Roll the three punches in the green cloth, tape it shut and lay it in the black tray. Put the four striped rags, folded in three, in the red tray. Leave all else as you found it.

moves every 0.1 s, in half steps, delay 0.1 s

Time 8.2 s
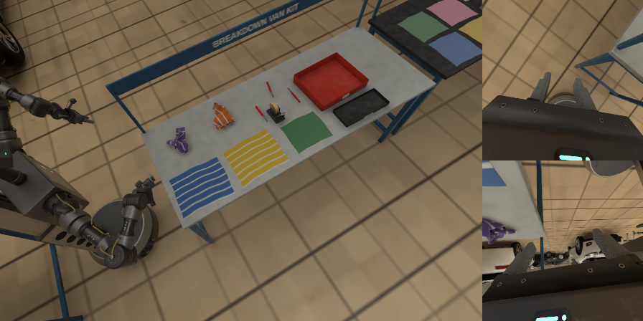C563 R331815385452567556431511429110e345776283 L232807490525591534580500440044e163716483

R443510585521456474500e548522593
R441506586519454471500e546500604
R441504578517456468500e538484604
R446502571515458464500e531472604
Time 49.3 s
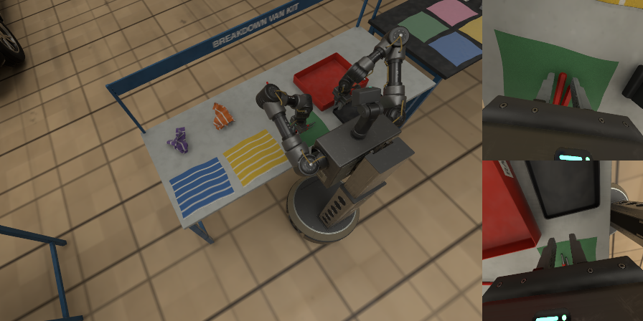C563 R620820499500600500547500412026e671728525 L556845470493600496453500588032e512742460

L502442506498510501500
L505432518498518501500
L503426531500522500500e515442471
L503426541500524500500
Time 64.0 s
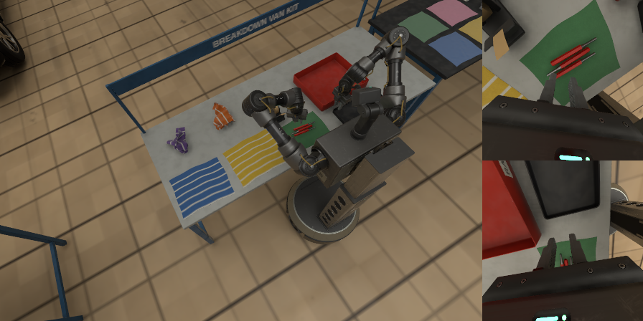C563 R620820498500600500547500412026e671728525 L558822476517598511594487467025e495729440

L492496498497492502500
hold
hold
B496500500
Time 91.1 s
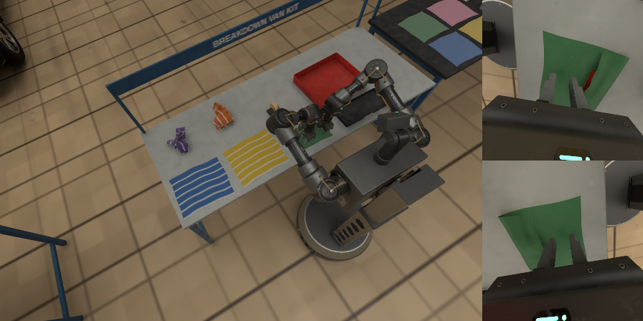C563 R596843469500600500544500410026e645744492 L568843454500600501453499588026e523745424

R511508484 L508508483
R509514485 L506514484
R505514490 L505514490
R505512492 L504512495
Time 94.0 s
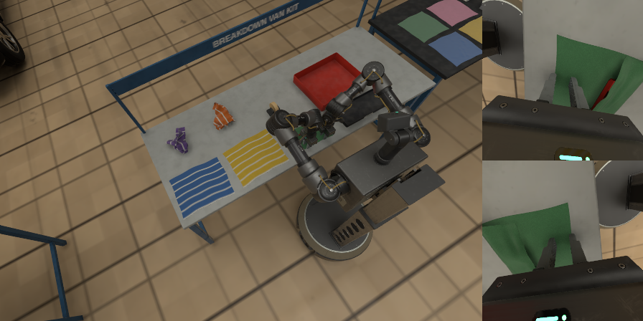C563 R599850465500600500543500410026e644749493 L571850450500600500453500588026e522750426

R498504504 L498506504
R497506507500500500497 L496506505500500500496
R497506507 L494504506500500500508
R497504507500500500497 L496506505500500500497
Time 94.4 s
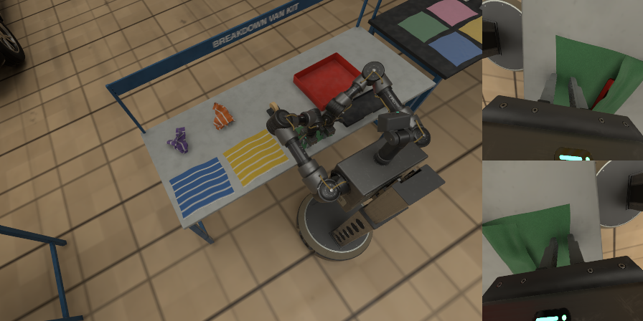C563 R598850465500600500543500410020e644749493 L570850450500600500453500588022e523750427

R497504507 L497506507
R499506506500500500497 L496506505
R499506506 L496506505500498500496
R498506508500500500497 L496506505
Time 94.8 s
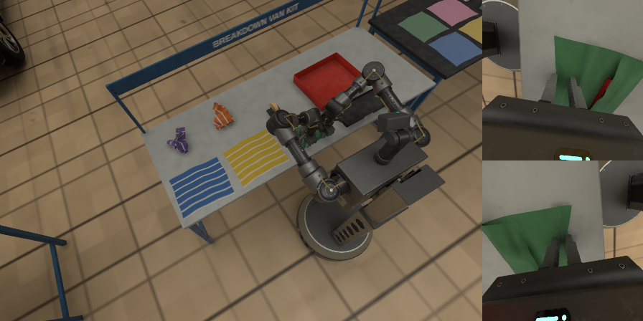C563 R598850466500600500543500410014e644750493 L570850451500600500453500588019e523750426

L496506505500500500497
R500504504500500500497
L498506501500500500497
R499506503499500498497 L498506501
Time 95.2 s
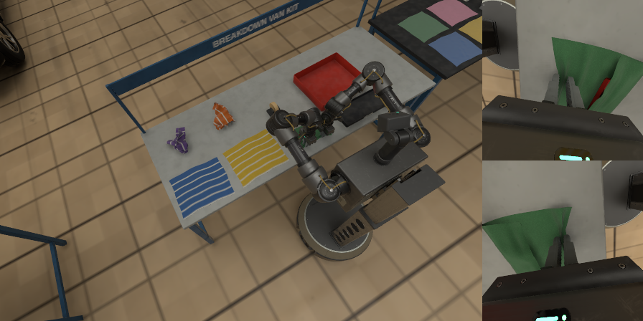C563 R598850467500600500543500410007e644750493 L569850452500600500453500588015e522750426

L498506501500500500497
hold
L498506501500500500497
hold
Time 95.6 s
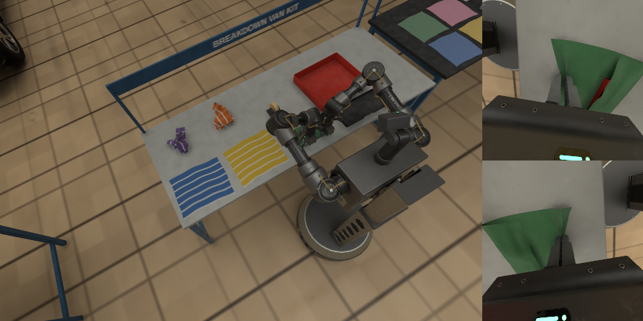C563 R597850467500600499543499410002e644750493 L569850452500600500452500588009e522750426

hold
R502504499 L499504498
R502504496 L502504496
R505502492 L505502492
R507502488 L506500487
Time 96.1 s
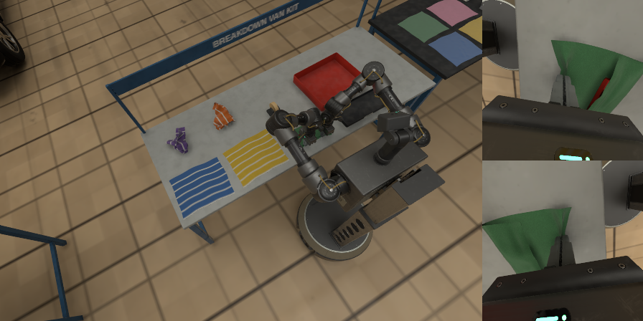C563 R597850467500600499543499410002e644750493 L569850452500600500452500588002e522750426

R509500487 L507500486
R509498485 L507498486
R509498485 L508496483
R509496485 L509496480
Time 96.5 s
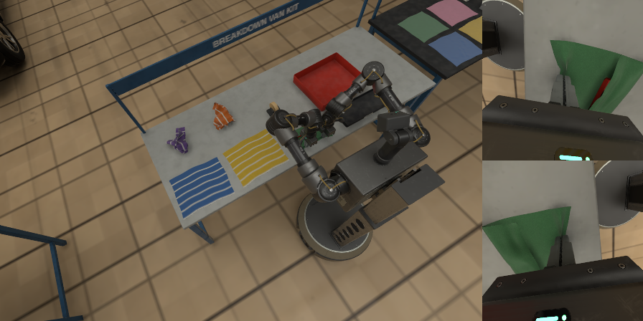C563 R599850464500600499543499410002e644749493 L571850449500600500452500588002e523750426

R509496485 L508496483
R507494486 L506494487
R506494491 L503492493
R502490496 L501488497
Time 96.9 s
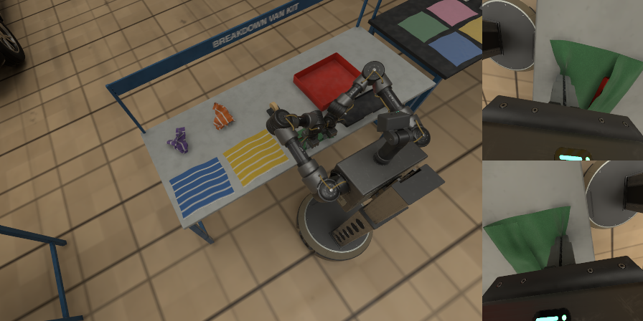C563 R600849461500600499543499410002e644749493 L572849446500600500452500588002e523749426

R501484502 L498482501
R499478503 L498476504
R499478506 L497476507
R495478508 L494476509
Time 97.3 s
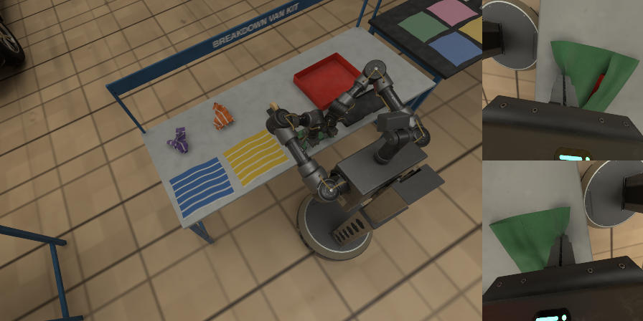C563 R601846461500600499543499410002e645746492 L572845446500600500452500588002e523747425

R493478512 L493478512
R493478514 L493478514500500500497
R494478516 L492480517
R492480517 L489480519
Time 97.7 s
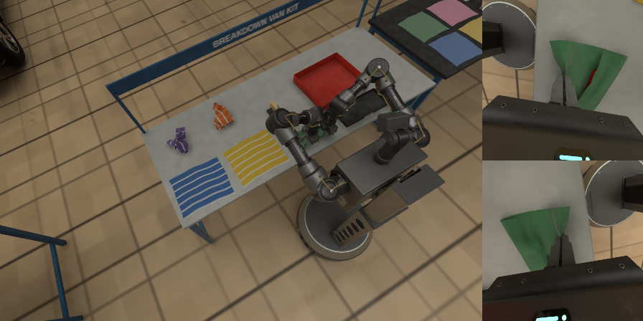C563 R599841464500600499543499410002e646743492 L571840448500600500452500588002e522743423

R490484521 L488482522497500499508
R488486522499500498500 L488484522
R487486525 L487486525497500499500
R487486525499500498500e501488494 L486486526497500499508e505488497
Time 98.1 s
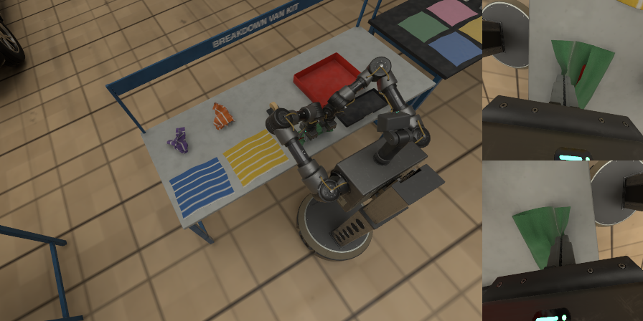C563 R597837468501600499543498410002e648741492 L569836453501600499453502588002e522741422

R487486528497500499500e501488494 L485488529
R487490528 L487490528499500498500
R488496526497500499500 L486496526496500498500
R489500524496500498500 L485500524
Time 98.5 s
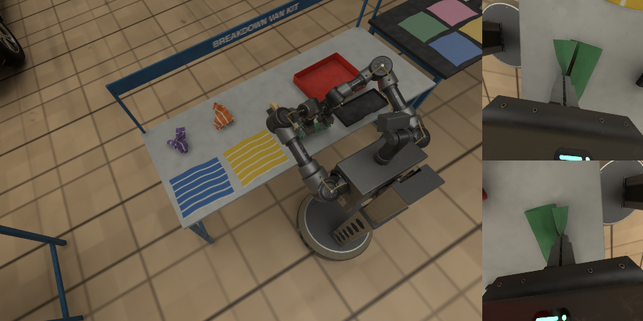C563 R594834473501600497543497410002e648739491 L566834459502600497453503588002e523740422

R487502525495500496500 L486504523496500498500
R489506524495500496500 L487506525496500498500
R488508522496500498500 L486510523494500499500
R490510521496500498500 L488512522494500499500
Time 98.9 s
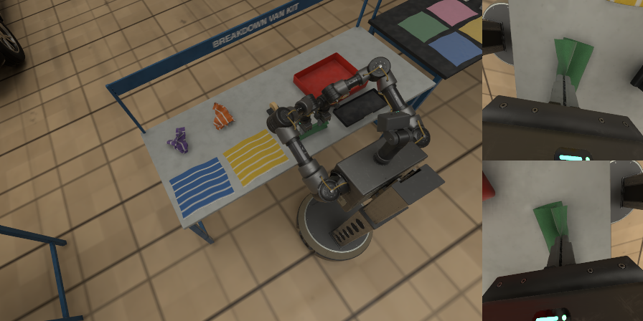C563 R592835478503600493543493410002e646741491 L563834464504600494453507588002e524742423

R491512520495500496500 L490512521493500497500
R490512518495500496500 L490512518
R491512515496500498500 L491512515496500498500
R493512514496500498500 L491512513496500498500
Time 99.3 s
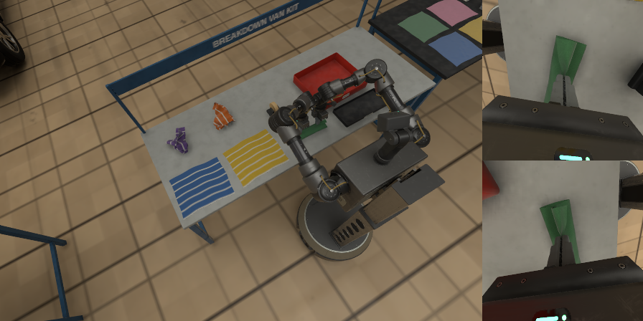C563 R590837482506599490543488411002e644744491 L561837468506599490453512587002e526744426

R496514512496500498500 L493514512496500498500
R495518510496502498500 L495518510497500499500
R497518509 L495518510497500499500
R497518509497500499500 L495518508496500498500
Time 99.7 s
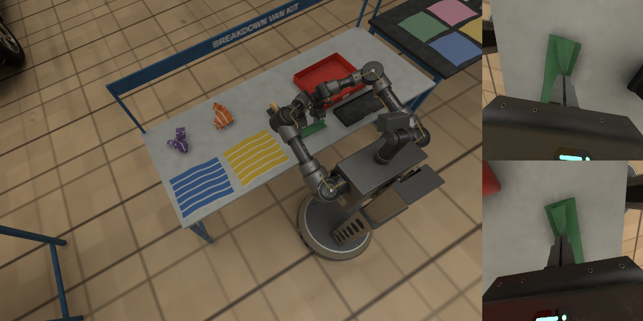C563 R588840485507599487543485411002e641747491 L559840471507599487453515587002e527747428

R495514508497498499500 L495516508496500498500
R497514507496500498500 L495514508497500499500
R497512507 L495512508
R499510506 L496510505
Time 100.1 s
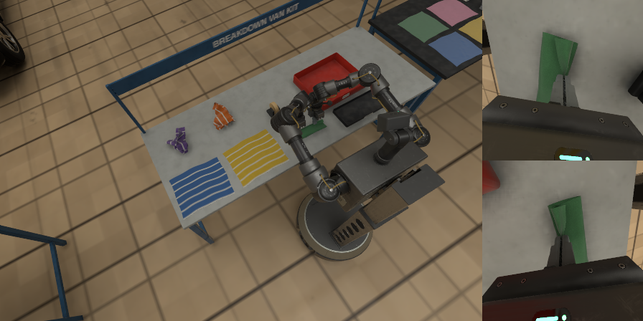C563 R587844487508598484542482411002e639750491 L558844473509598485453518587002e529750430

R498506504 L498506504
R499504503 L498504501
L500502500
hold
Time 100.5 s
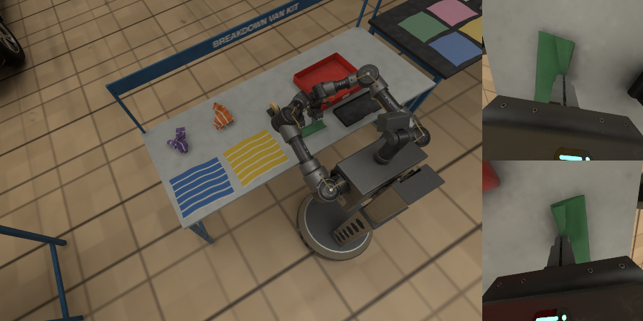C563 R587845488508598484542482411002e638751491 L558845474508598485453518587002e529752431

hold
R500498500503500501526 L500498500501500502526
R500498500504498502500 L500498500504500502500
R499496498507498503500 L500496500507502503500
R497494499508498505500 L500496500507504503500
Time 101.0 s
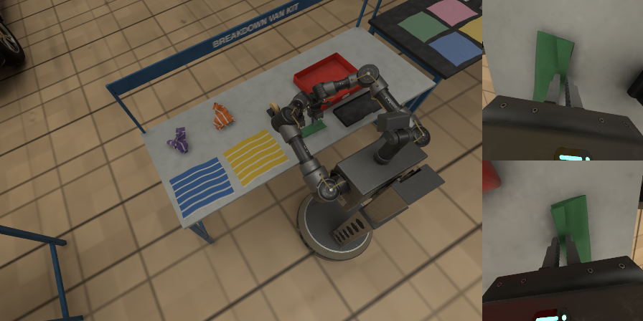C563 R587845488508599485543483411020e639751491 L558845474508599486453516587019e529752431

R497494499508498505500 L500494500508504505500
R499496498508498505500 L502496499508502505500
R501498497508498505500 L502498499508502505500
R501500497508500505500 L502500499507500503500
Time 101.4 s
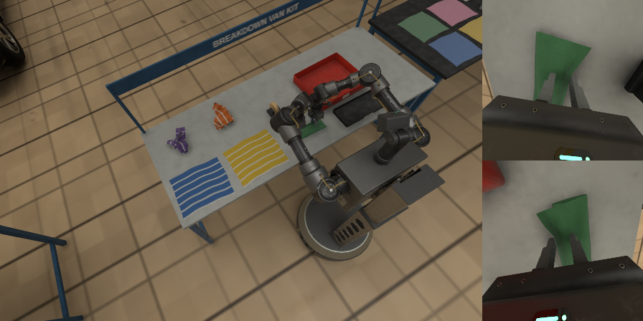C563 R586844488505599491544490411028e640749491 L558844474504599491455510589028e528750429

R501500497507500503500 L502500499507500503500
R500500496507500503500 L502500496507500503500
R501500494507500503500 L504500495507500503500e497490495
R503500493507500503500 L504500495507500503500
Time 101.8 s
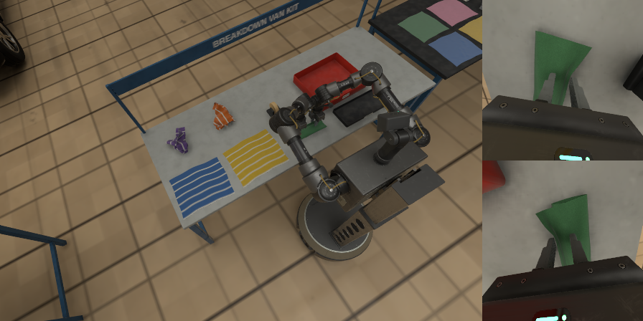C563 R586844487502600496545496411028e641748491 L558844473502600496455505589028e526749428

R501500494505500504500 L504500495505500504500
R502502496504500502500 L502500496504500502500
L501500497
hold
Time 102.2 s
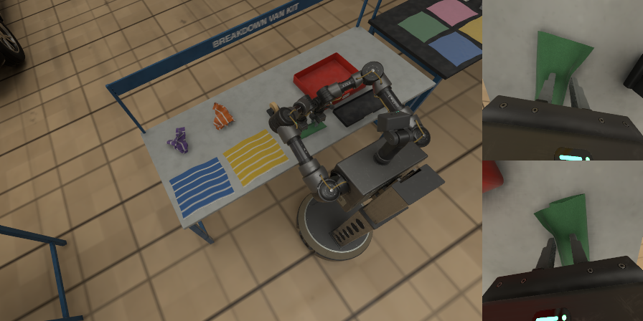C563 R587845486500600500545500411028e642748492 L559844472500600499455500589028e526748428

hold
L500500500
R500498500
R500494500 L498496501
R498488501e501486494 L498492501
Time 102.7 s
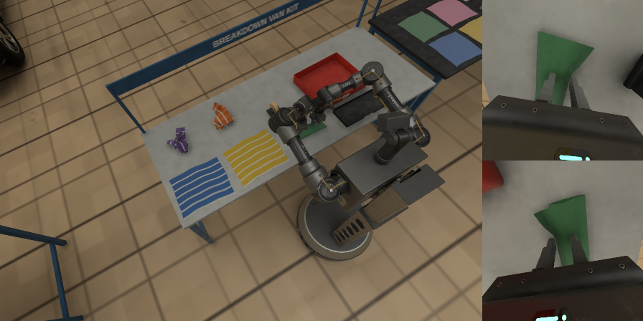C563 R587845486500600500545500411028e642748492 L559844472500600500455500589028e526748427

R498480501 L498484504
R499476503 L497480502
R499478503 L496476500
R498480501 L496476498501502502500
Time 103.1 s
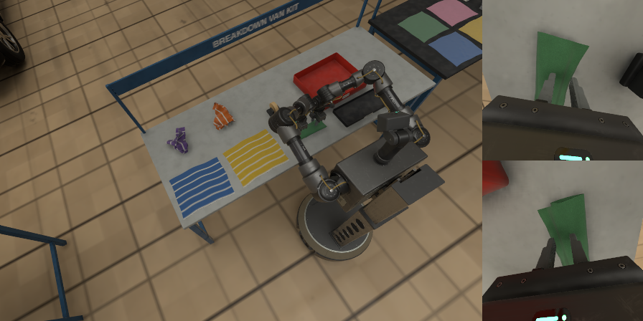C563 R587841486500600500545500411028e643745491 L558842473500600500455500589028e526746427

R494484499 L491474497506502501500
R493488497 L483470492509500503500
R487490491 L472466482512500507500
R482490488 L464466473512500507500
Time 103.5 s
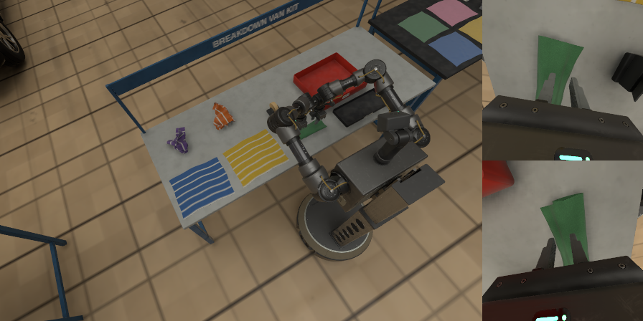C563 R586838486500600500545500411028e643743490 L556836472499600503455496589028e523742424

R479492485 L453464468513500506500e460466452
R478494484 L448464464513500506500e457464444
R475498483 L447464463512500507500
R476500485 L448466464512500507500
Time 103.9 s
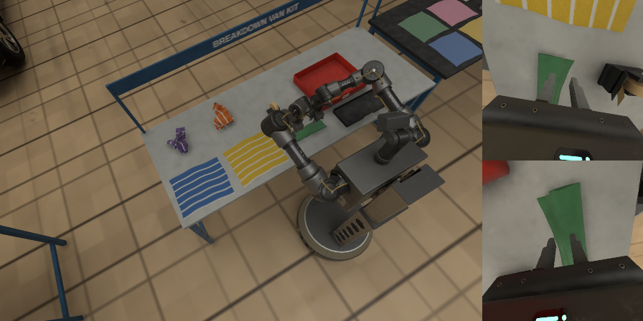C563 R582836483500600500545500411028e639742487 L547829466494599513456486589028e515735414

R476504485 L452466469514498507500
R473506484 L454468473515496509500
R469508482 L454470473517494508500
R469508482 L455472474517494508500
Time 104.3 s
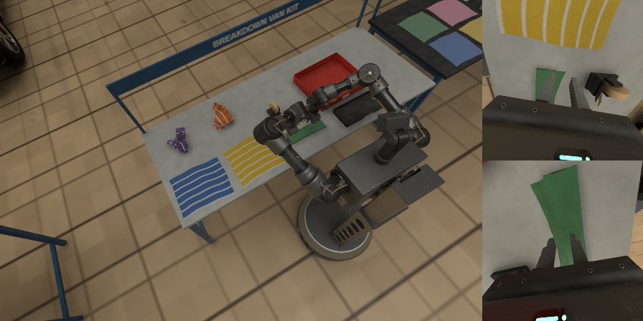C563 R576837480500600500545500411028e634744485 L537822459488597523456474586028e507730402

R473508484 L460478478514494507500
R478506488 L471482485509496506500
R488504493 L486492493
L496496498501500502500
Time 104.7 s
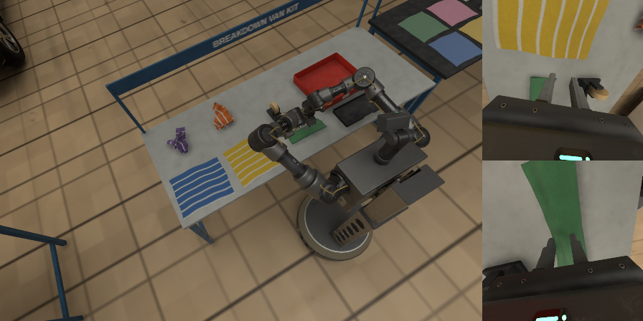C563 R571838477500600500545500411028e628746481 L529817454482593532454463581028e502728392

hold
hold
R500500500500500500481
R500502500
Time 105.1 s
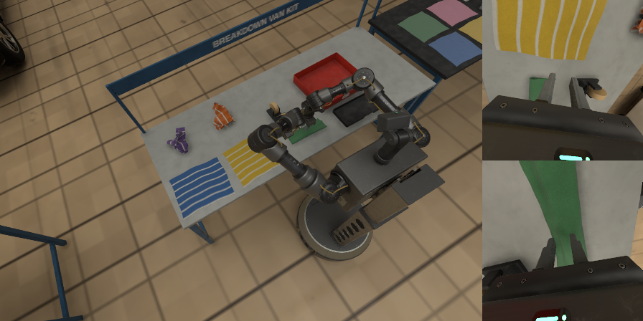C563 R570838476500600500545500411028e628746481 L528816454481593533455462581028e502728392

R500506500
R500510500
R500512500
R500512500
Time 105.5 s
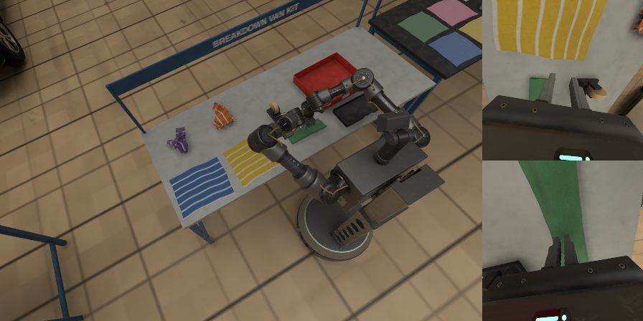C563 R570840476500600500545500411008e627747481 L528816454481593533455463581028e502728392

R500510500e497502499
R500510500e497502499
R500510500498500501500e498504501
R500512500
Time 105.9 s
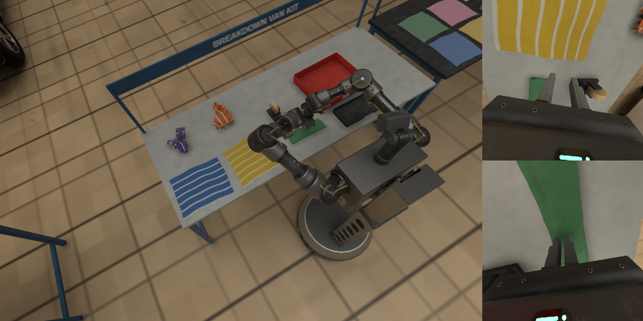C563 R570842476500600500545500411008e627748481 L528816454481593533455462581028e502728392

R500512500
R500510500
R500506500
R500504500 L500500500
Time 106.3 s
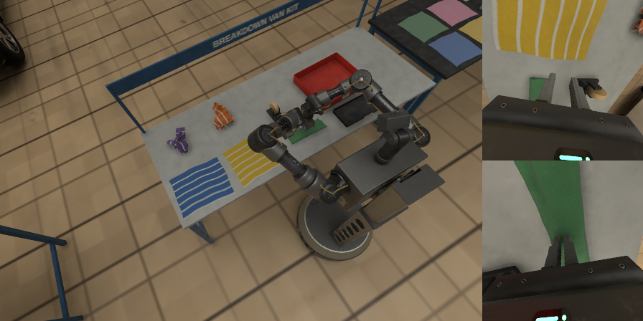C563 R570845476500600499545500411008e627749482 L528816454481593532455463581028e502728392

hold
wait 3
R500500500
R500502500
R500504500
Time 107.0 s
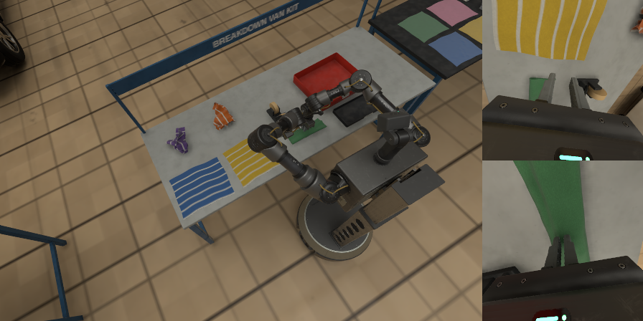C563 R570845476500600500545500411008e627750482 L528816454481593533455463581028e502728392

R500504500
R500504500
R500504500
R501504497
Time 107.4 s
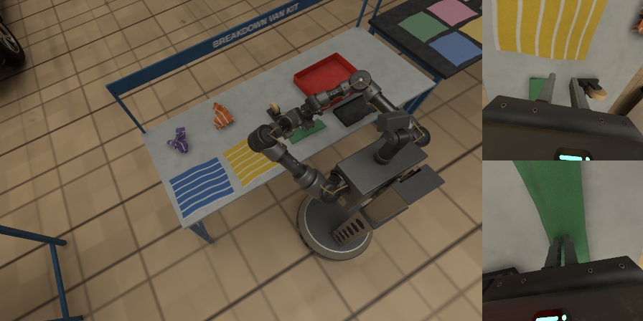C563 R570846476500600500545500411008e626750482 L528816454481593533455463581028e502728392

R504504495
R505504492
R505504492
R505504492
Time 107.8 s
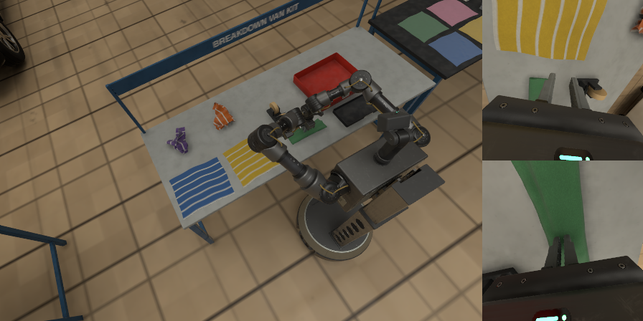C563 R570846476500600500545500411008e627750482 L528816454481593533455462581028e502728392

R506504491
R505504490
R505502490
R505504490
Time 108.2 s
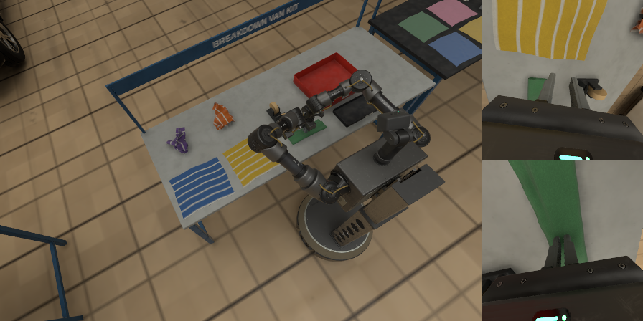C563 R571846474500600500545500411008e627750482 L528816454481593533455463581028e502728392

R505504490
R505502490
R505504490
R505504490
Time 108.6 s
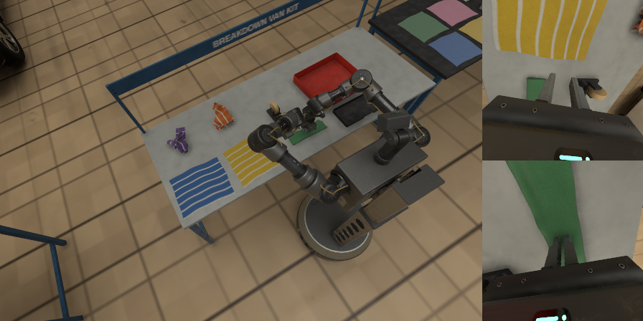C563 R572846472500600500545500411008e627750483 L528816454481593533455463581028e502728392

R505502490
R505504490
R505504490
R505504490
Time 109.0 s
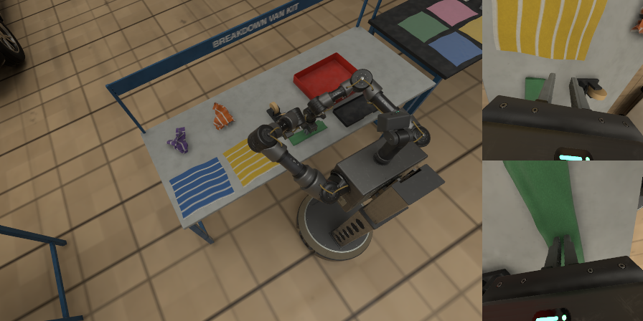C563 R573846470500600500545500411008e628750483 L528816454481593533455463581028e502728392

R505502490
R505504490
R503504491
R503502491
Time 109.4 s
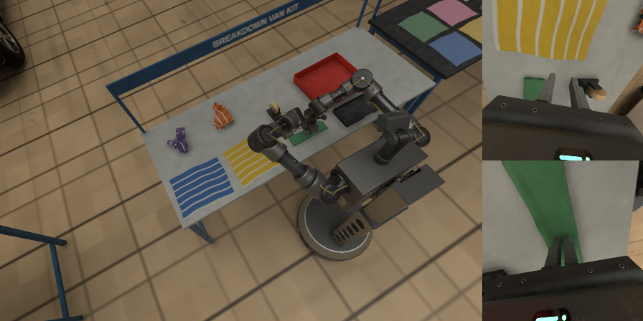C563 R574846469500600500545500411008e628750483 L528816454481593533455463581028e502728392

hold
R502502496
hold
hold
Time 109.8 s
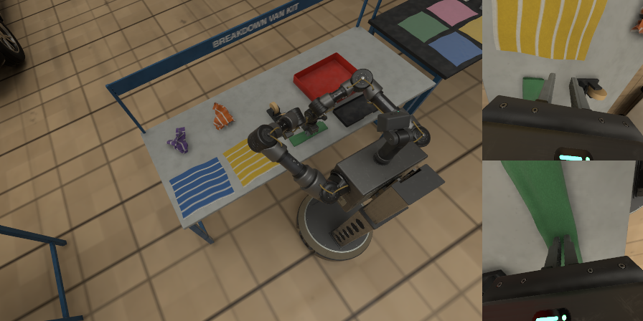C563 R574846468500600500545500411008e628750483 L528816454481593533455463581028e502728392

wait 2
R501504497
R503504493
R503502491
R505502490
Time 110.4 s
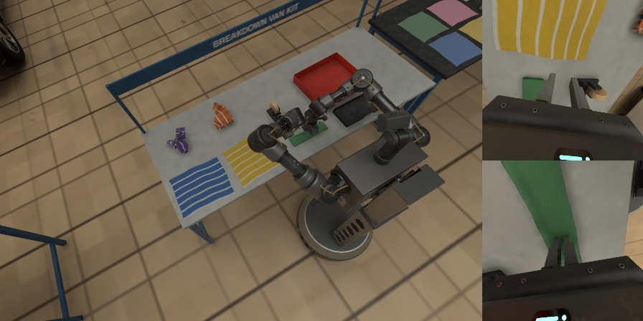C563 R574846467500600500545500411008e628750483 L528816454481593533455462581028e502728392

R505504490
R505504490
R505502490
R505502490
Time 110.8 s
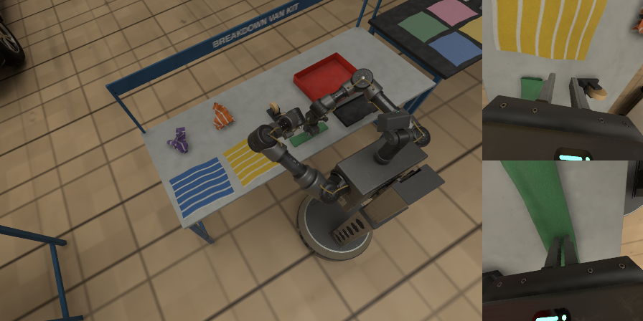C563 R575846465500600500545500411008e628750483 L528816454481593533455463581028e502728392

R505502490
R507502488
R507504488
R505502490
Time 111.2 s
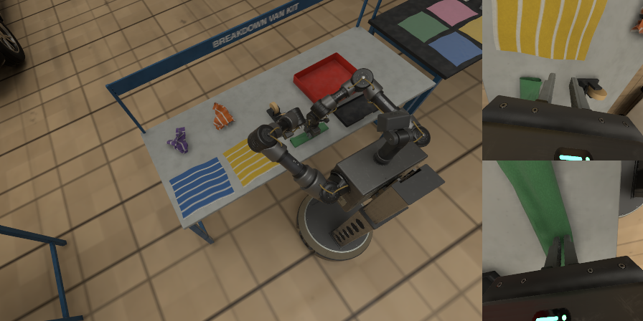C563 R576846463500600500545500411008e628750483 L528816454481593533455463581028e502728392

R505502490
R505504490
R507502488
R507502488
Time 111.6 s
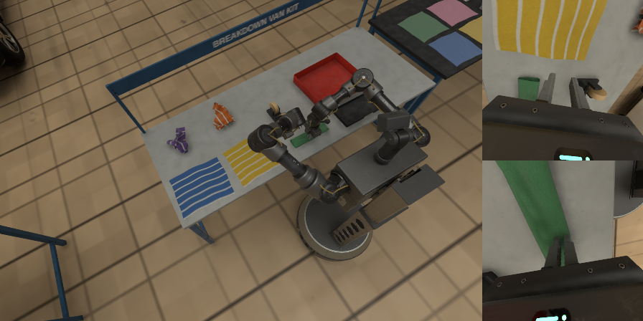C563 R577846461500600500545500411008e629750483 L528816454481593533455463581028e502728392

R505504490
R505504490
R507502488
R507502488
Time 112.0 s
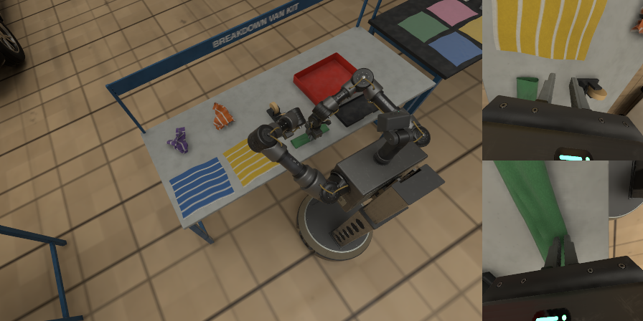C563 R578846459499600500545500411008e629750483 L528816454481593533455463581028e502728392

R505504490
R505502492
R503502493
hold
